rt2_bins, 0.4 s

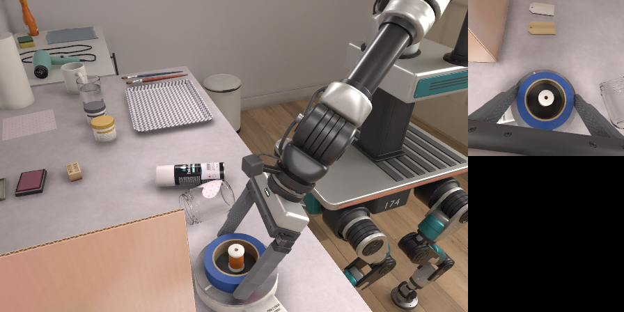R 635 389 812, 50 -6 -86, -13 -99 0, 121. Camera 783 791 1326, -29 -77 -56, -93 36 -1

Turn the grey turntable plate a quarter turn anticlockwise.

0 128 129 128 129 128 187 14
